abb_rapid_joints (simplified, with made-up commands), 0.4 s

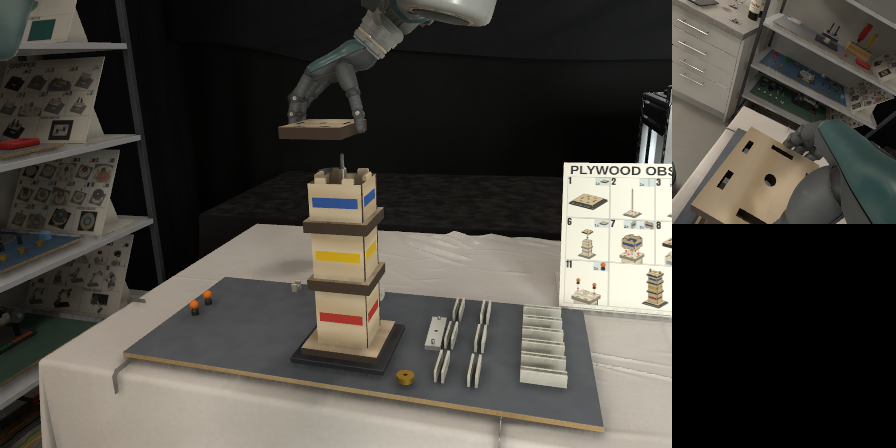R joints 72 39 -71 66 117 -83 -62, 574 -131 399, -23 9 -97, 4 100 9, 96, tips 23 -17 121, 21 97 125, 3 96 124, -14 95 122, -28 111 97. Torso joints 879. Base. Camera -260 -446 498, 90 33 -29, 33 -94 -5
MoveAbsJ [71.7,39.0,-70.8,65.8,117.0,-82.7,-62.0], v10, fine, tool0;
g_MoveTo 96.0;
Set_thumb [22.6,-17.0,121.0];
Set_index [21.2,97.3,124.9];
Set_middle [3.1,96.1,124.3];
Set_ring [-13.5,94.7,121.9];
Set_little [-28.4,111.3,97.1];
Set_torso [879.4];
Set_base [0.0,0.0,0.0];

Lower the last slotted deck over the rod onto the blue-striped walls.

MoveAbsJ [70.2,38.9,-70.5,61.0,117.0,-88.1,-70.9], v100, fine, tool0;
g_MoveTo 83.4;
Set_thumb [16.5,-1.1,124.0];
Set_index [22.1,82.0,126.5];
Set_middle [3.0,81.9,123.3];
Set_ring [-12.9,81.3,122.7];
Set_little [-28.2,111.7,96.8];
